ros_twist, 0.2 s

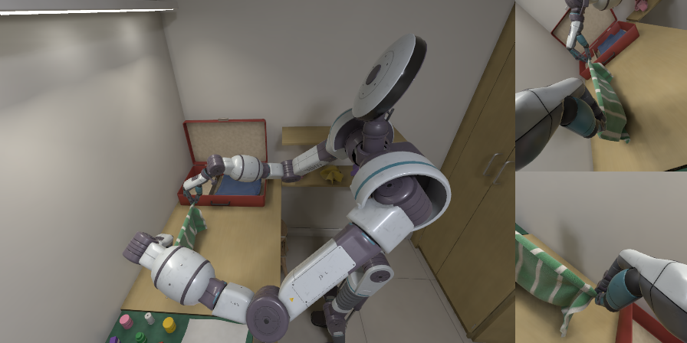R 795 -216 221, 17 2 -99, 97 15 17, 0, tips 20 46 154, 29 63 155, 7 59 152. L 798 152 221, 16 1 -99, -6 100 0, 0, tips 19 -51 153, 25 -66 156, 9 -56 78. Base. Camera 333 739 1056, 9 -82 -56, -100 -7 -6

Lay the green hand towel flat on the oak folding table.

right_twist: {linear: {x: -0.077, y: 0.001, z: -0.129}, angular: {x: -0.02, y: 0.07, z: 0.00}}
right_gripper: {position: 0.000}
right_thumb: {thumb_x: 0.000, thumb_y: 0.000, thumb_z: 0.000}
right_index: {index_x: 0.000, index_y: 0.000, index_z: 0.000}
right_middle: {middle_x: 0.000, middle_y: 0.000, middle_z: 0.000}
left_twist: {linear: {x: -0.077, y: 0.004, z: -0.130}, angular: {x: 0.01, y: 0.10, z: 0.00}}
left_gripper: {position: 0.000}
left_thumb: {thumb_x: 0.000, thumb_y: 0.000, thumb_z: 0.000}
left_index: {index_x: 0.000, index_y: 0.000, index_z: 0.000}
left_middle: {middle_x: 0.000, middle_y: 0.000, middle_z: 0.000}
cmd_vel: {linear: {x: 0.000, y: 0.000}, angular: {z: 0.00}}
